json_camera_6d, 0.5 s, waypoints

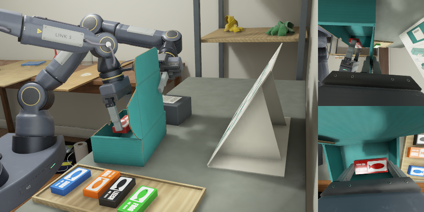R -98 41 967, 26 94 24, -29 31 -90, 98. L -3 -55 1020, -22 75 -62, 94 0 -34, 7. Base. Camera 1237, -6 -95 -31
{"right": {"position": [-0.098, 0.041, 0.967], "rotation": [0.922, -0.163, -0.350, -0.288, 0.314, -0.905], "gripper": 0.098}, "left": {"position": [-0.003, -0.055, 1.020], "rotation": [0.251, 0.662, 0.707, 0.942, 0.002, -0.337], "gripper": 0.007}, "base": [0.000, 0.000, 0.000]}

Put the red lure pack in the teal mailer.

{"right": {"position": [-0.092, 0.094, 0.990], "rotation": [0.922, -0.165, -0.351, -0.287, 0.319, -0.903], "gripper": 0.096}, "left": {"position": [-0.002, -0.055, 1.020], "rotation": [0.250, 0.660, 0.708, 0.942, 0.003, -0.336], "gripper": 0.000}, "base": [0.000, 0.000, 0.000]}
